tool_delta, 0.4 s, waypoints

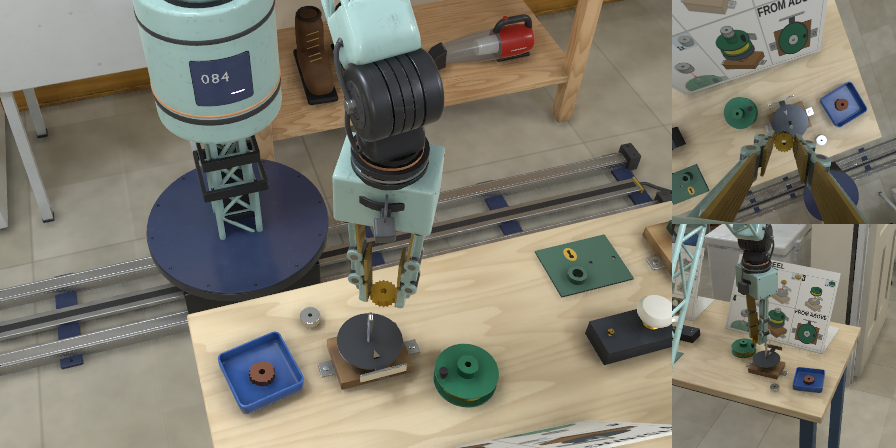R 56 896 686, 1 100 1, -97 0 24, 37. Camera 1052, -1 75 67, 100 1 0

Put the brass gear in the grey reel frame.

R524513507500502500490
